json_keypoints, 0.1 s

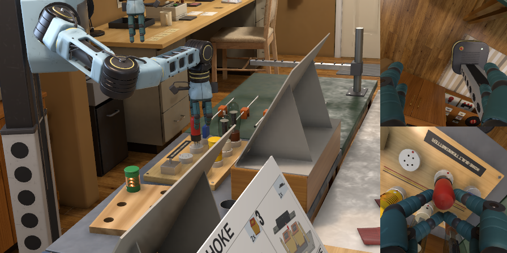R 482 -176 113, 0 1 -100, -11 99 1, 23, tips 18 -19 130, 19 20 130, -19 5 127, -19 -6 126. L 274 342 284, 0 0 -100, 1 -100 0, 112, tips 19 66 131, 19 -66 131, -19 -66 131, -19 66 131. Base. Camera 436 -1952 754, 1 94 -34, 100 -2 -5
{"right": {"points": [481.9, -177.3, 232.6, 483.8, -197.6, 112.4, 479.3, -155.2, 112.7], "thumb": [18.3, -19.0, 129.9], "index": [18.6, 19.8, 130.4], "middle": [-18.6, 5.5, 126.5], "ring": [-18.6, -6.1, 126.1]}, "left": {"points": [274.3, 342.2, 404.4, 275.1, 275.9, 284.6, 273.2, 407.6, 284.1], "thumb": [18.6, 66.1, 131.0], "index": [18.6, -66.1, 131.0], "middle": [-18.6, -66.1, 131.0], "ring": [-18.6, 66.1, 131.0]}, "base": [0.0, 0.0, 0.000]}

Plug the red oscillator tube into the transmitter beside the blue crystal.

{"right": {"points": [482.4, -177.9, 224.5, 483.6, -190.6, 104.4, 480.5, -163.1, 104.6], "thumb": [18.3, -3.7, 124.2], "index": [18.6, -4.2, 120.4], "middle": [-18.6, -3.7, 121.8], "ring": [-18.6, 3.1, 121.6]}, "left": {"points": [270.9, 338.1, 402.6, 270.2, 272.6, 282.4, 270.8, 404.3, 282.8]}, "base": [-0.1, 0.1, 0.000]}
